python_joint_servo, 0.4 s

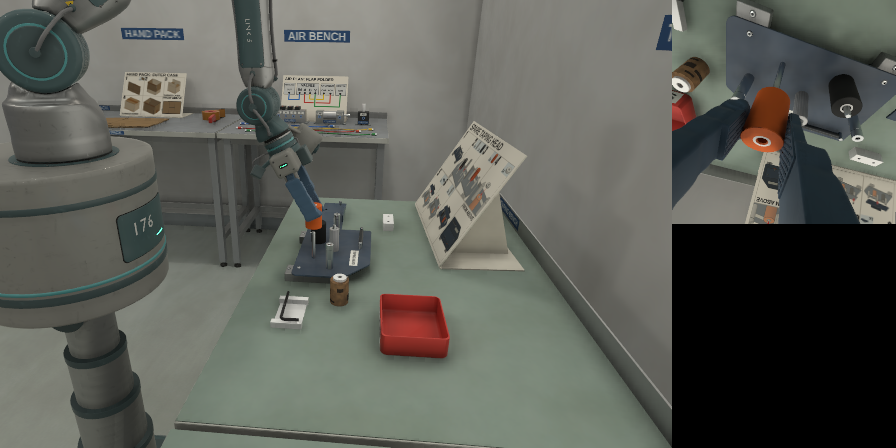R joints -29 42 136 28 -25 -3, 456 179 984, 46 3 -89, -7 100 -1, 34. Torso joints 376. Base. Camera 615 -716 1324, -12 92 -38, 99 13 1
arm.servo_j([-0.505, 0.728, 2.373, 0.483, -0.440, -0.053])
arm.gripper.move(0.034)
torso.move(0.376)
base.move(0.000, 0.000, 0.000)

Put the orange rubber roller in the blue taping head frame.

arm.servo_j([-0.509, 0.810, 2.355, 0.431, -0.498, 0.009])
arm.gripper.move(0.026)
